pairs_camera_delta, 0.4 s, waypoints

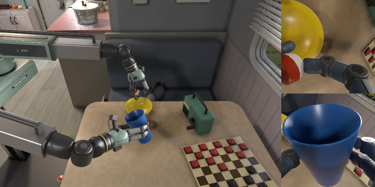R -5 127 741, 69 -21 69, 71 2 -70, 59, tips 0 -42 145, 12 35 146, -12 33 146. L 24 10 970, 41 83 38, 77 -9 -63, 16, tips 0 -22 119, 12 -55 146, -12 -55 145. Camera 760, -1 -78 -63

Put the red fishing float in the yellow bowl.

R: position x=-86 y=+67 z=+1 rotation rx=+11.6 ry=-9.3 rz=+14.1 grip=-15 thumb thumb_x=+0 thumb_y=+9 thumb_z=-1 index index_x=+0 index_y=-9 index_z=-2 middle middle_x=+0 middle_y=-5 middle_z=-1 | L: position x=-5 y=+51 z=+46 rotation rx=+8.3 ry=-8.9 rz=+10.9 grip=-15 thumb thumb_x=+0 thumb_y=-4 thumb_z=-4 index index_x=+0 index_y=+5 index_z=+1 middle middle_x=+0 middle_y=+6 middle_z=+1
